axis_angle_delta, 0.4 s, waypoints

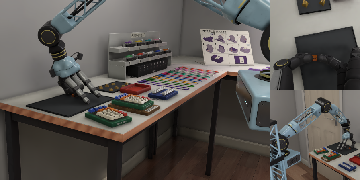R 802 -240 6, -21 -31 -93, -86 50 3, 11, tips 0 -19 157, 30 120 161, 0 15 160, -30 125 156. Camera 286 900 340, 21 -95 -24, -97 -23 4

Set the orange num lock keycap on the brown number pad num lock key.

position: 0.0 0.0 -0.9; rotation: -0.76 -0.64 -0.07 0.8; gripper: 0.0; thumb: 0.0 0.2 0.0; index: 0.0 -0.2 0.2; middle: 0.0 -0.2 -0.2; ring: 0.0 -0.7 0.6
